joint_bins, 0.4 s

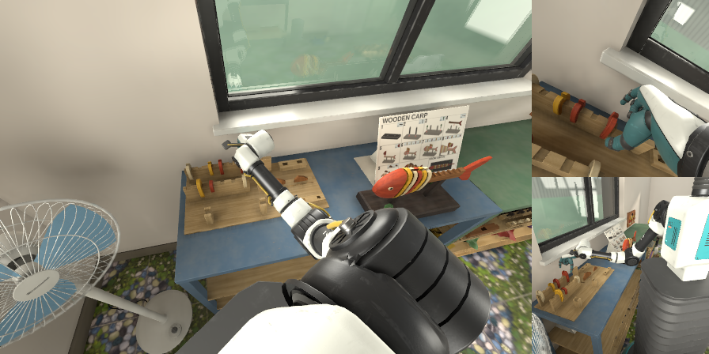R joints 19 22 85 7 -55 35, 582 -414 147, 29 9 -95, 84 -50 21, 51, tips 15 2 124, 15 91 125, 6 44 74, -9 40 66, -21 39 59. Torso joints 440. Base. Head -43 49. Camera 49 -58 740, 48 -45 -76, -68 -73 0

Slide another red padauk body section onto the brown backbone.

144 125 94 139 131 116 110 128 133 128 128 122 128 128 128 128 128 128 128 128 128 128 128 128 128 128 128 128
